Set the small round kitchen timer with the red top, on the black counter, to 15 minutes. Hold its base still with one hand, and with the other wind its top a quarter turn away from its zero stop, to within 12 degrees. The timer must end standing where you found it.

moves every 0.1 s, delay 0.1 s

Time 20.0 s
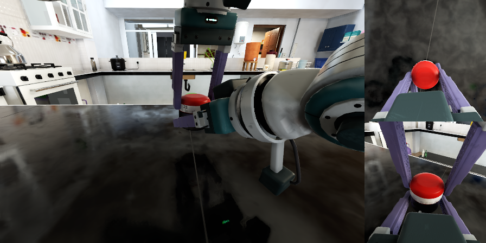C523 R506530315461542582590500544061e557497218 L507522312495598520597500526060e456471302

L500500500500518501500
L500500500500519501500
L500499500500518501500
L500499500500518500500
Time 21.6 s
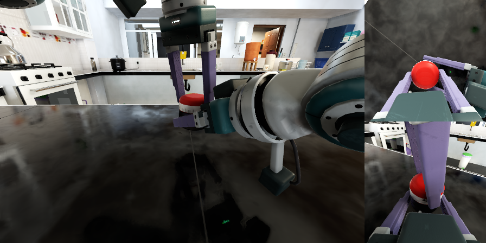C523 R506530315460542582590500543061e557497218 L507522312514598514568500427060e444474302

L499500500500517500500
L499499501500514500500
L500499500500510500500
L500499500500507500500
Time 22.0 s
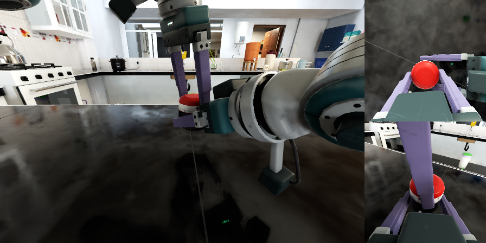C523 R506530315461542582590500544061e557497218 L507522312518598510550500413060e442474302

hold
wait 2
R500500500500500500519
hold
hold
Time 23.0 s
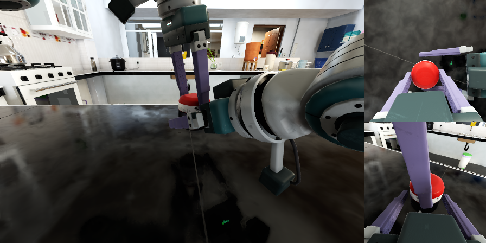C523 R506530315461542582590500544080e557497218 L507521312518598509546500411060e442474302

R504497493 L496500509
R507493487 L492501517
R509490482 L487501526
R510488479 L484501534500501499500
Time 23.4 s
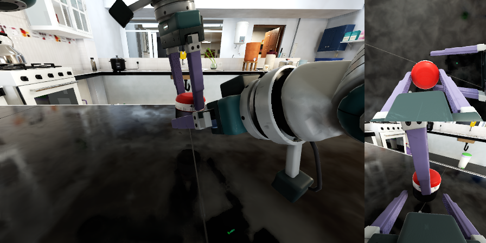C523 R507529311461542582590500543080e560497215 L505522316518598509545500411060e441474302

R511488477 L481501539
R510490480 L480502541501501500500
R507493487 L480502541501502500500
R503495493 L481502541
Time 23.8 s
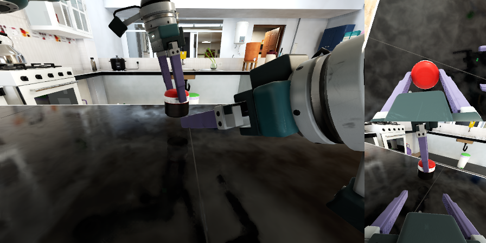C523 R512524302461542582590500543080e567496208 L497523334519598508543499410060e438475301

Re502499498 L482502539501501500500e509496502
L484506534
R500501500 L487511528
L492516519501500500500
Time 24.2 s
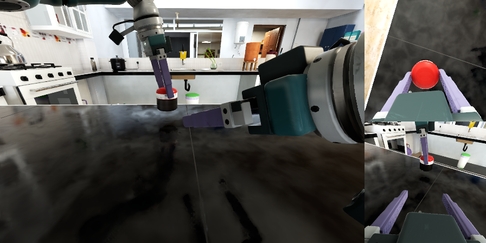C523 R513523300461542582590500543080e569496206 L489525349520598508542499409060e442474302

L496518509
L499515502
L500511500
L500506500
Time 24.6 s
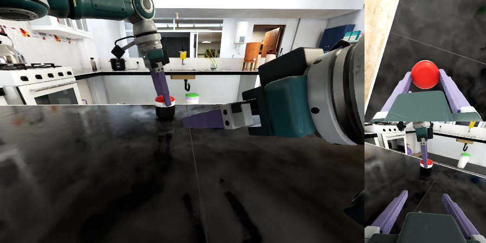C523 R513523300461542582590500544080e569496206 L488532353520598508542499409060e444477302

hold
hold
L500501500500500500520
hold
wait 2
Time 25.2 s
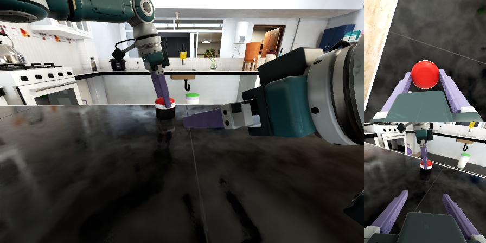C523 R513523300461542582590500544080e569496206 L488533353520598508542499409060e444478302

hold
hold
hold
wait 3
Le502507500
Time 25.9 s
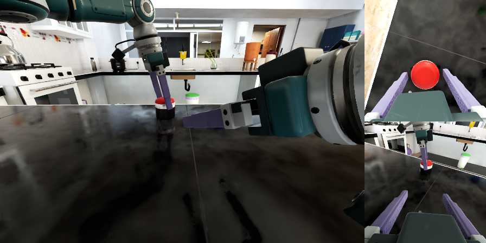C523 R513523300461542582590500544080e569496206 L488533353520598508542499409080e444478302

hold
L500500500e505510501
Le503510499
L500499500
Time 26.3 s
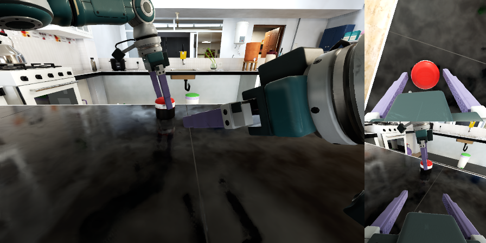C523 R513523300461542582590500544080e569496206 L488533353520598508542499409080e445481302

L500494500
L500486500
L500475500
L500467500
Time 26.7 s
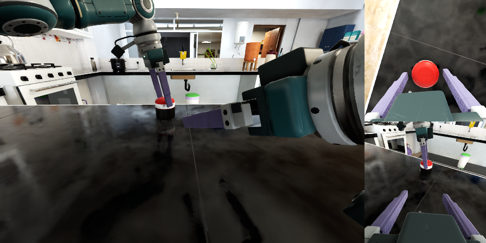C523 R513523300461542582590500544080e569496206 L488530353520598508542499409080e445481302

L500463500
L501466500
L501473500
L500482500
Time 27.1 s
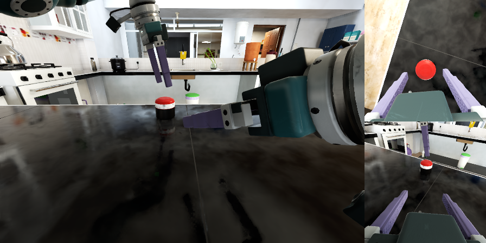C523 R513523300461542582590500544080e569496206 L488516353520598508542499409080e448474303

L499491500
L500497500
hold
hold
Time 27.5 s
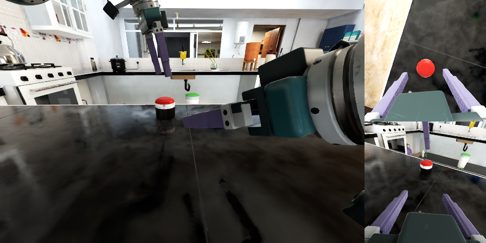C523 R513523300461542582590500544080e569496206 L488511353520598508542499409080e450472303

hold
hold
hold
hold
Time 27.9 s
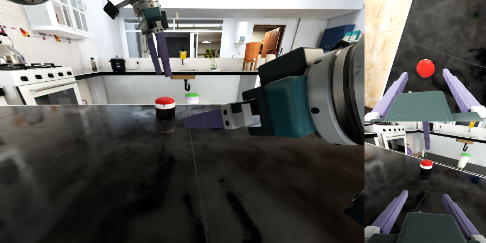C523 R513523300461542582590500544080e569496206 L488511353520598508542499409080e450472303

hold
hold
hold
hold
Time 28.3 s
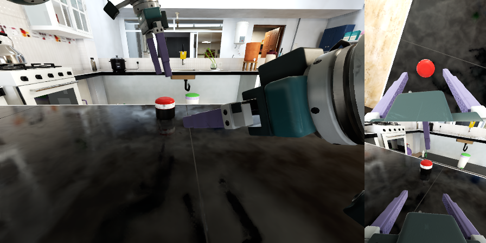C523 R513523300461542582590500544080e569496206 L488511353520598508542499409080e450472303

hold
hold
hold
hold
